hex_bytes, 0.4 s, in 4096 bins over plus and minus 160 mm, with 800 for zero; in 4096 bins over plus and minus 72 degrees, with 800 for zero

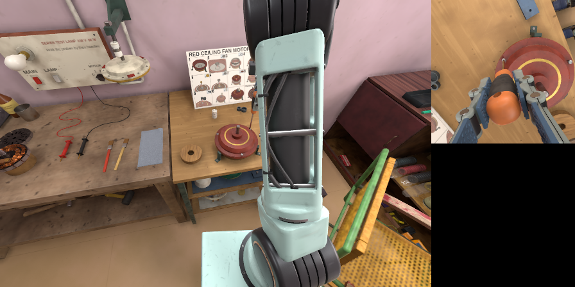R 165 448 572, 0 100 -1, -4 -1 -100, 31. Base. Camera 670, 0 78 63, 100 0 0

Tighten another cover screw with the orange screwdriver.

7FC8208018077FCDB9FDB800800800
